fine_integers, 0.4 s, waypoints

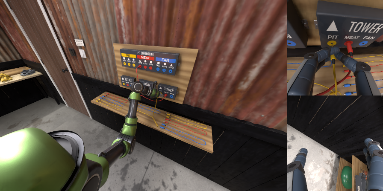R 383 -244 738, 85 -24 -47, 23 -63 74, 126, tips 0 -75 146, 12 74 147, -12 74 147. L 732 220 1084, 79 -17 -59, -15 -99 7, 0, tips 0 7 144, 12 1 143, -12 -13 148. Base. Head 27 34. Camera 111 41 1515, 73 38 -57, 46 -89 0
38279,-24434,73753,21232,7942,10949,12610,0,-7488,14558,1151,7370,14671,-1151,7370,14671,73201,22041,108366,26836,-1598,13489,0,0,689,14354,1151,117,14282,-1151,-1327,14819,0,0,0,4784,6001

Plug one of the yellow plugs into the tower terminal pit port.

38290,-24444,73743,21232,7946,10943,12610,0,-7483,14560,1151,7360,14675,-1151,7360,14675,73887,22018,108397,26832,-1590,13496,0,0,-298,13896,1151,291,14239,-1151,391,14099,8,1,0,4785,6002
